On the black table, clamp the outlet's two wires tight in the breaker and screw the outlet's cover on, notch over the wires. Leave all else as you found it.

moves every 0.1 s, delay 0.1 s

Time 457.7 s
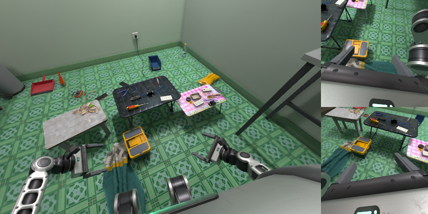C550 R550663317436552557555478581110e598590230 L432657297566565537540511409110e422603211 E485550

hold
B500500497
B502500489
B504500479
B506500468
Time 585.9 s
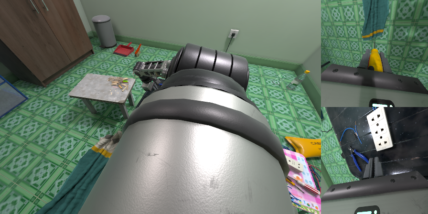C551 R495644403537590522465536414004e527567350 L397596208474596513579528446027e434571138 E428550

R509497494505477482500
R509498494505477481500
R508498495505477481500
R507498494505477481500
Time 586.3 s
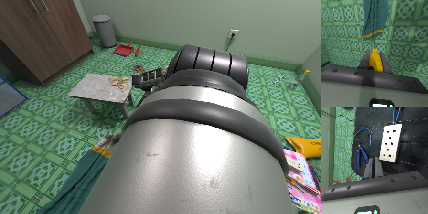C551 R500643400550572548515548413004e529567350 L397596208474596513579528446027e434571138 E428550

R507498494505477481500
R506498494505477481500
R505497495505476482500
R505497494505477481500
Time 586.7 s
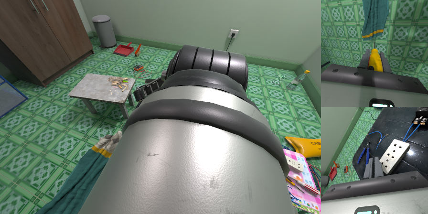C551 R503642397547553571557543430004e531567349 L397596208474596513579528446027e434571138 E428550

R505498493505477481500
R504499492505477481500
R504498493505477482500
R503498493505478483500
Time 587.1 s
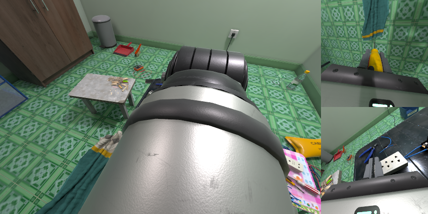C551 R505641394530535589588526460004e534566349 L397596208474596513579528446027e434571138 E428550

R503499493505480484500
R502499494504484487500
R501499496502489491500
R500500498501494495500
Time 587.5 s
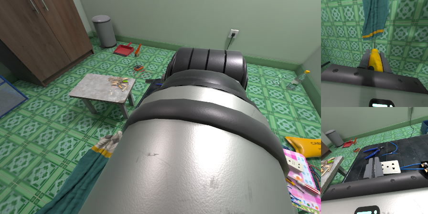C551 R506641391508524597599505490004e536565349 L397596208474596513579528446027e434571138 E428550

hold
hold
hold
hold
R501504504
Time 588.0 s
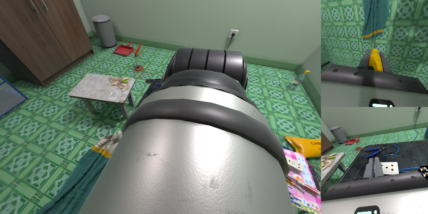C551 R506641391504522597600500496004e537565349 L397596208474596513579528446027e434571138 E428550

R501508507
R500508506
R500507504
hold
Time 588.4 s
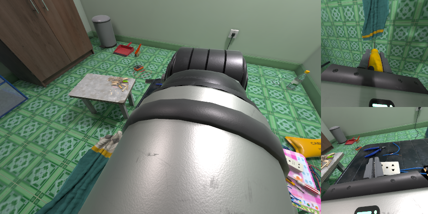C551 R506644393504522597600500496004e536567348 L397596208474596513579528446027e434571138 E428550

R500502500
hold
R500500500
hold
R500500500
R500501500
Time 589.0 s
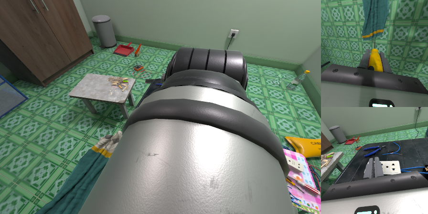C551 R506644393504523597600500496004e536568347 L397596208474596513579528446027e434571138 E428550

R500503500
R500504500500501500500
R500504500
R500503500
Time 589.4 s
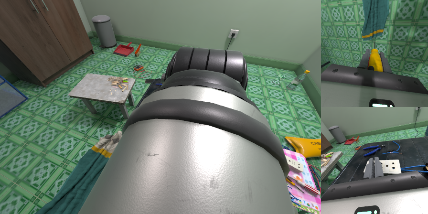C551 R506646393505522597600500495004e536569347 L397596208474596513579528446027e434571138 E428550

R500504499
R500504499
hold
R500501500
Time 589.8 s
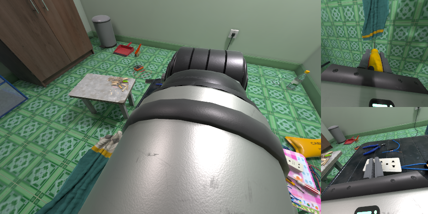C551 R506647393505522597600500495004e535570346 L397596208474596513579528446027e434571138 E428550

hold
R500502499
hold
hold
R500500500500500500500
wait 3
R500500500500500500510
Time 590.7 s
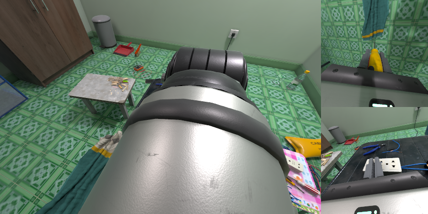C551 R506647393505522597600500495004e535571346 L397596208474596513579528446027e434571138 E428550

R500500500500500500508
hold
hold
R500497499
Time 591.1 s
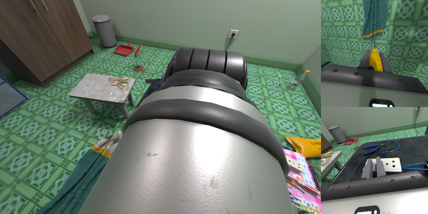C551 R506647393505522597600500495012e535571346 L397596208474596513579528446027e434571138 E428550

R500487496499500500500
R506479492497499499500
R520478487490498499500
R534481483483498499500
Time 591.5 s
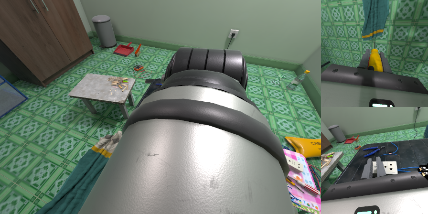C551 R507642391505524597600500495012e537565348 L397596208474596513579528446027e434571138 E428550

R546487480477497499500
R554493477474496499500
R557495475473496498500
R558498475472497498503
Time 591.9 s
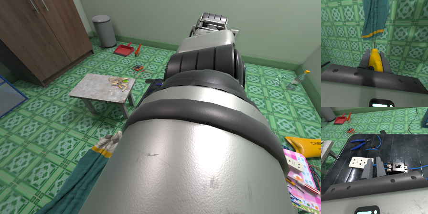C551 R526636382500553585600497501012e539538356 L397596208474596513579528446027e434571138 E428550

R558501475473497498500
R559504474474497498500
R559507473474497498500
R558511473475497498500
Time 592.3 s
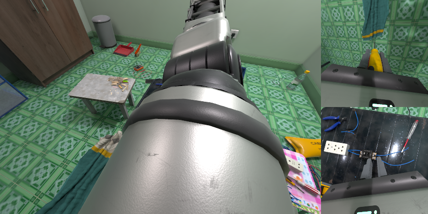C551 R555636370498585552600497509015e533523357 L397596208474596513579528446027e434571138 E428550

R557514474476497498500
R556516474477497499504
R553516475479497499500
R546515478481498499500
